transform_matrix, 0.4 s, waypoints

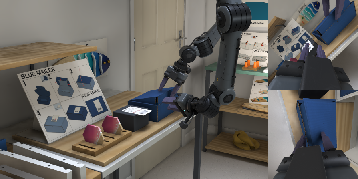R 217 3 129, 45 9 -89, 87 -25 42, 56. L 173 204 136, 81 -57 -16, -45 -43 -78, 30. Base. Camera -61 1681 589, 24 -94 -25, -97 -25 -1
right matrix: 0.184 0.874 0.450 0.217 0.965 -0.249 0.089 0.003 0.190 0.418 -0.889 0.129; gripper: 0.056
left matrix: -0.377 -0.450 0.810 0.173 -0.706 -0.426 -0.565 0.204 0.599 -0.785 -0.157 0.136; gripper: 0.030
base: 0.000 0.000 0.000

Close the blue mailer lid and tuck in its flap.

right matrix: 0.232 0.952 0.200 0.215 0.950 -0.265 0.163 0.004 0.208 0.152 -0.966 0.117
left matrix: -0.612 -0.362 0.704 0.185 -0.754 -0.002 -0.657 0.239 0.239 -0.932 -0.272 0.121
